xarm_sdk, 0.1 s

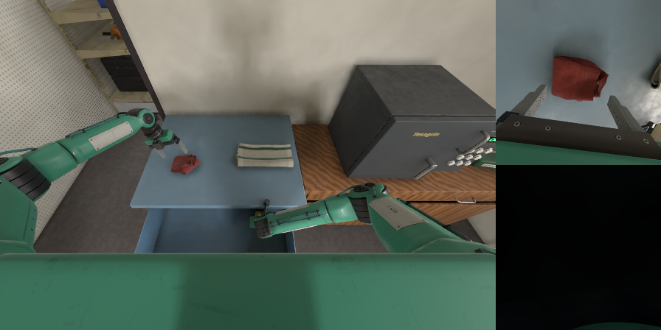R 440 -65 661, 44 -1 -90, -2 -100 0, 51. L 660 340 919, -2 -28 -96, 0 -96 28, 105. Base. Head 0 54. Camera 129 2 1569, 58 0 -81, 0 -100 0
right.set_servo_cartesian([439.8, -65.0, 661.5, -179.9, -26.3, -0.9])
right.set_gripper_position(396)
left.set_servo_cartesian([660.0, 340.0, 919.0, 163.6, 0.8, -0.2])
left.set_gripper_position(809)
base.move(0.0, 0.0, 0.0)
head.move(0.0, 54.3)

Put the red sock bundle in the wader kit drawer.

right.set_servo_cartesian([439.5, -64.9, 656.9, -179.9, -26.2, -0.9])
right.set_gripper_position(358)
left.set_servo_cartesian([660.1, 339.0, 918.7, 163.6, 0.9, -0.2])
base.move(0.2, 0.2, 0.0)
